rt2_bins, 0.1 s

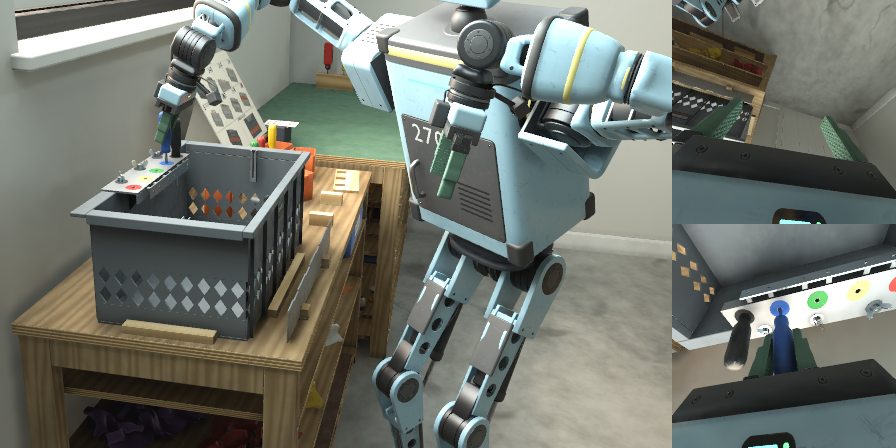R 513 -459 302, 25 -25 -94, 71 71 0, 25. L 367 249 383, 16 -13 -98, 62 78 0, 110. Base. Camera 1143 991 703, -57 -74 -36, -80 60 5

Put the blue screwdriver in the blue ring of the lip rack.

0 128 128 122 128 128 128 227 128 128 128 128 128 128 0 128 128 128
